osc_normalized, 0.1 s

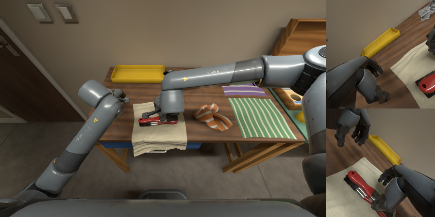R 475 15 927, 1 0 -100, 97 25 1, 55, tips 17 11 124, 27 82 125, 6 82 124, -16 83 121. L 506 203 942, 0 -1 -100, -100 -8 0, 55, tips 17 -11 124, 27 -82 125, 6 -82 125, -16 -83 121. Base. Head 0 52. Camera 125 0 1415, 62 0 -79, 0 -100 0

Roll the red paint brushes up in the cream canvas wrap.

[0.039, -0.040, 0.018, 0.000, -0.002, -0.026, -0.15, 0.000, 0.000, 0.000, 0.000, 0.000, 0.000, 0.000, 0.000, 0.000, 0.000, 0.000, 0.000, 0.042, -0.026, -0.005, 0.000, 0.001, 0.013, -0.14, 0.000, 0.000, 0.000, 0.000, 0.000, 0.000, 0.000, 0.000, 0.000, 0.000, 0.000, 0.000, 0.000, 0.000, 0.000, 0.000, 0.000]
